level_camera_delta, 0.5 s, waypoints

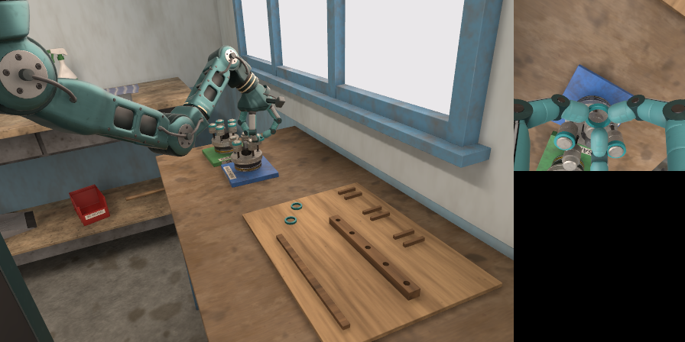R -31 366 981, 0 100 0, -95 0 -32, 23, tips 0 -21 136, 17 10 136, -17 10 136. Base. Camera 498, -4 43 90, 99 10 0

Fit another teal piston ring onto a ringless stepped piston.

R476495530501493501485t500505497i494495496m506495495 B500500500
